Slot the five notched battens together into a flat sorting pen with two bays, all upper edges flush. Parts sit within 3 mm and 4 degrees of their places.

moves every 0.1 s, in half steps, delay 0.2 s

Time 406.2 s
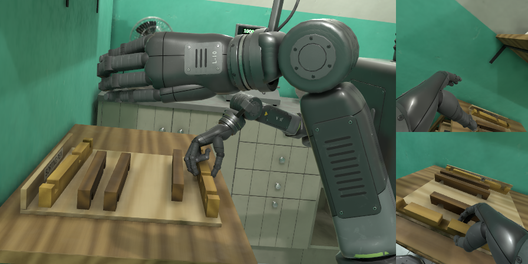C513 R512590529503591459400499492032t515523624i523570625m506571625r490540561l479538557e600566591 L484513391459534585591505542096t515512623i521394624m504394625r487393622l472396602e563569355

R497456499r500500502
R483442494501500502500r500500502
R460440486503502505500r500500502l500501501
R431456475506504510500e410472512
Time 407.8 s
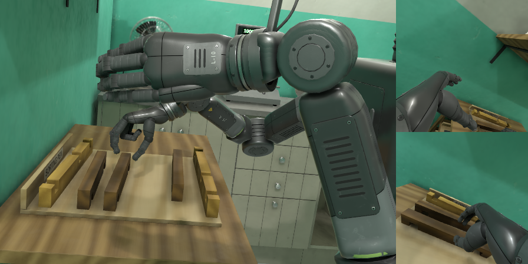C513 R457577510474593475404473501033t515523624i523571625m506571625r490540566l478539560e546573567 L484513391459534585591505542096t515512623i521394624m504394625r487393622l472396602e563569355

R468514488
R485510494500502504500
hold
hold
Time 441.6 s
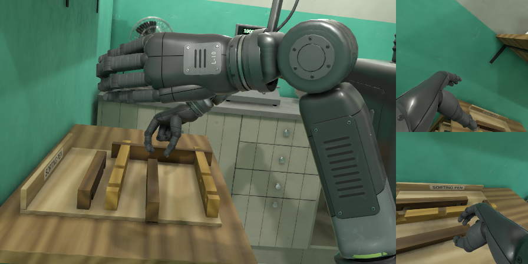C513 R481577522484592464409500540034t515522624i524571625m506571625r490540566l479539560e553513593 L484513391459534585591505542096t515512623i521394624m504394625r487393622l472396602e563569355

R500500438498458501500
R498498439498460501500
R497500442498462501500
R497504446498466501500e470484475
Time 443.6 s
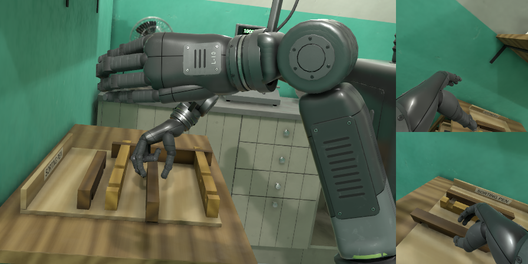C513 R481586500504591460401500489034t515522624i524571625m506571625r490540566l479539560e541513584 L484513391459534585591505542096t515512623i521394624m504394625r487393622l472396602e562569355

hold
hold
R503498501
hold
Rt500505500i500495500m500495500
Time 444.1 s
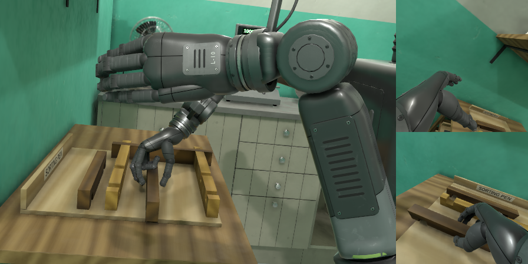C513 R480589500504591460401500489034t515522624i524571625m506571625r490540566l479539560e540515584 L484513391459534585591505542096t515512623i521394624m504394625r487393622l472396602e562569355

hold
Rt500505500i500495500m500495500
Rt500505500i500495500m500495500
Rt500505500i500495500m500494500
Rt500505499i499498499m500498499
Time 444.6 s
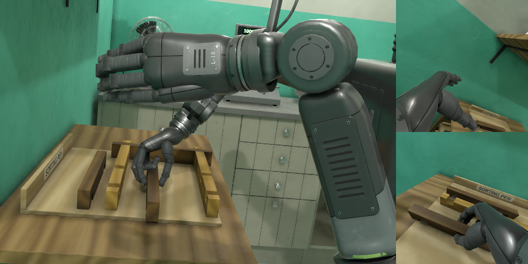C513 R480589500504591460401500489024t515527625i524566626m506566626r490540566l479539560e540515584 L484513391459534585591505542096t515512623i521394624m504394625r487393622l472396602e562569355

Rt501515496i498494498m500494497r500500498l500501498
Rt503525491i498489496m500490495r500500497l501500497
R503490501t503527490i498487496m500487494l501500497
R503474501500502500500t503527490i498485495m499486494r500500497l501501497
R503450501r500500497l501500497
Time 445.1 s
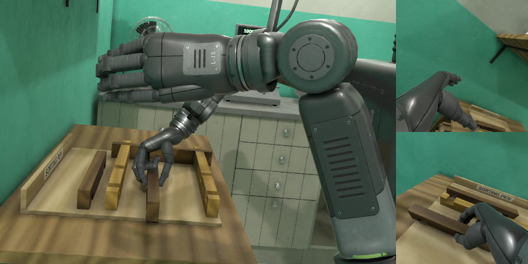C513 R481589500505591460401500489021t515529624i524565625m507565625r491540563l479539557e541515584 L484513391459534585591505542096t515512623i521394624m504394625r487393622l472396602e562569355

R502428499l500500498e518474511
R506424494500506500500r500500497l500500498e512480505
R509436488500520500500
R514460480500532500500r499501497l500501498
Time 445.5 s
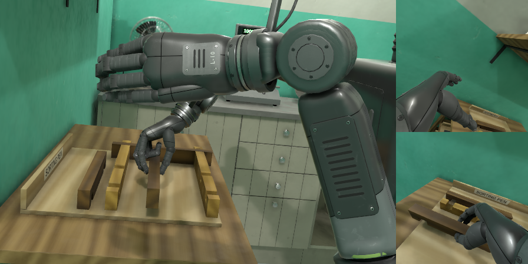C513 R481578499504591460400500491020t515529624i523565625m506564625r491540560l479540554e543511586 L484513391459534585591505542096t515512623i521394624m504394625r487393622l472396602e563569355

R515482478500538500500
R512494477500540500500
R512498477500540500500t502526490r500501499l500501499
R512496477500540500500e458490457
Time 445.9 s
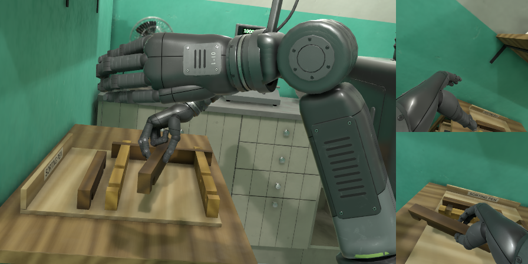C513 R483573496494592460401500514020t515529624i523565625m506564625r490541557l479541552e540510583 L484513391459534585591505542096t515512623i521394624m504394625r487393622l472396602e563569355

R513496479500540500500
R514496480500540500500r500501499l500501499
R514498480500540500500
R514498480500540500500
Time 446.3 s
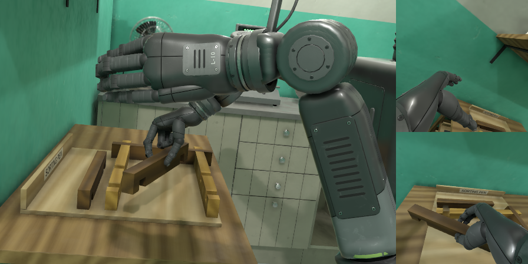C513 R484573492484591463408500540020t514529624i523565625m506565625r490542557l478542551e531509574 L484513391459534585591505542096t515512623i521394624m504394625r487393622l472396602e563569355

R513498481500540500500
R511498482500542500500e460486433
R512498484500542500500e463484431
R510496485500540500500e469486433
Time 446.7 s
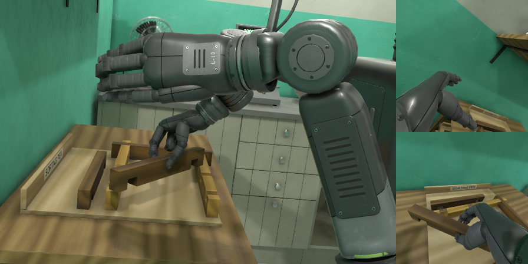C513 R486573488475591468422500563020t514529624i523565625m506565625r490542556l478542551e523509562 L484513391459534585591505542096t515512623i521394624m504394625r487393622l472396602e563569355

R510498485500540500500e471498441
R509498488500540500500e475504439
R509496488500540500500e479498438
R508498489499540498500e484488438
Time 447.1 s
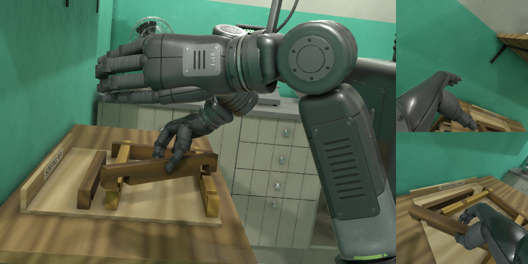C513 R487573485467591476442500581020t514529624i523565625m506565625r490542556l478542551e518507550 L484513391459534585591505542096t515512623i521394624m504394625r487393622l472396602e563569355

R508498489499540498500e488476438
R507498492500540500500e491474436
R506498494502540499500e495470438
R504500495500538500500e497476446
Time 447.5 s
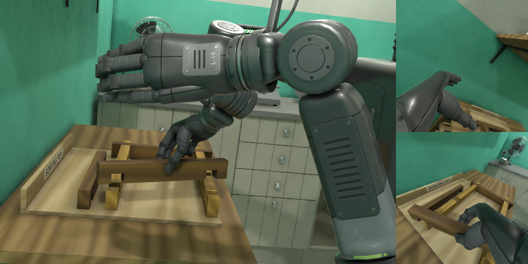C513 R488573483462591486466500594020t514529624i523565625m506565625r490542556l478542551e515504538 L484513391459534585591505542096t515512623i521394624m504394625r487393622l472396602e563569355

R503502496500534500500e500474452
R503510498500526500500
R503518501500518500500e497502474
R502518503e497510486
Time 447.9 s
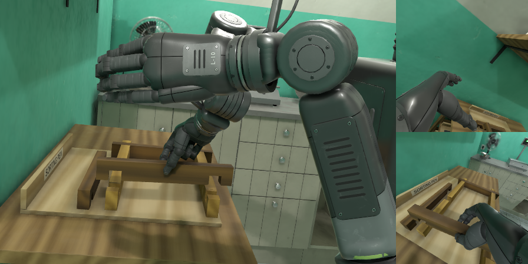C513 R489574482460591495488500599020t514529624i523565625m506564625r490542556l478542551e515500529 L484513391459534585591505542096t515512623i521394624m504394625r487393622l472396602e563569355

R502510503e499502494
hold
hold
hold
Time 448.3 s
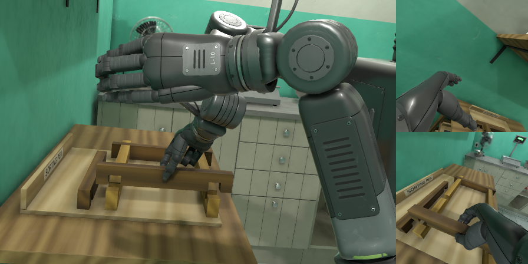C513 R488577483460591497492500600020t514529624i523565625m506565625r490542556l478542551e514501527 L484513391459534585591505542096t515512623i521394624m504394625r487393622l472396602e563569355

Rr500501500l501498502
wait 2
R501496502500502500500l501498501
Rl502498501
Rl502498501
hold
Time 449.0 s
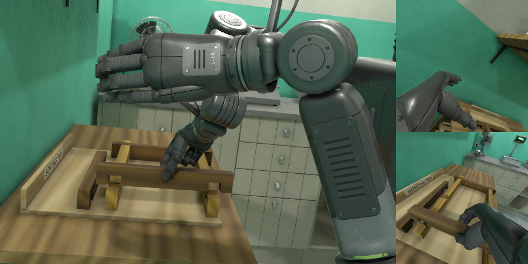C513 R488577483460591497492500600020t514529624i523565625m506565625r490543556l479539553e514501527 L484513391459534585591505542096t515512623i521394624m504394625r487393622l472396602e563569355

hold
R504498503
hold
hold
hold
